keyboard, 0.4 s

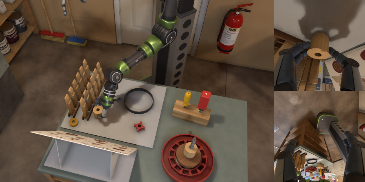R -395 1003 1430, 29 95 -11, 67 -12 73, 126, tips 0 -75 146, 12 74 147, -12 74 147. L -203 1178 758, -46 89 -3, 20 7 -98, 44, tips 0 30 145, 12 -30 146, -12 -31 146. Base. Camera 1233, 0 80 60, 100 0 0

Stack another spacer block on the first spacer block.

L> d42 r59 s24 q7 l1 x15
